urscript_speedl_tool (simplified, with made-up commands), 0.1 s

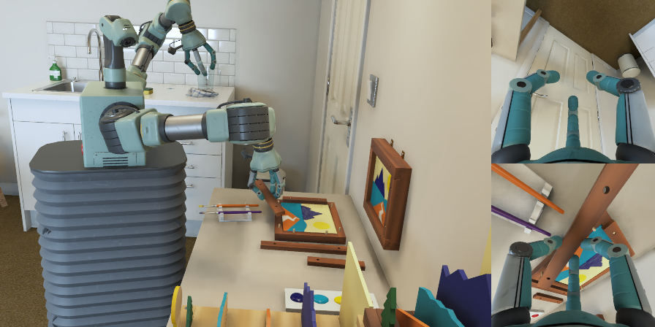R 96 518 1294, 19 98 8, 95 -21 22, 29, tips 0 -27 146, 17 11 145, -16 11 145. L -145 201 1705, 37 91 17, -84 24 49, 47, tips 0 32 147, 27 -16 146, -27 -16 146. Base. Camera 593, 1 31 95, 100 -4 0

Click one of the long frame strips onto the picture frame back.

right: speedl(in_tool([-0.079, -0.032, 0.011, 0.32, -0.18, 0.61]), a=5)
right: rq_move(230)
right: set_thumb([0.000, 0.000, 0.000])
right: set_index([0.000, 0.000, 0.000])
right: set_middle([0.000, 0.000, 0.000])
left: speedl(in_tool([0.000, 0.000, 0.000, 0.00, 0.00, 0.00]), a=5)
left: rq_move(170)
left: set_thumb([0.000, 0.000, 0.000])
left: set_index([0.000, 0.000, 0.000])
left: set_middle([0.000, 0.000, 0.000])
set_base([0.000, 0.000, 0.00])
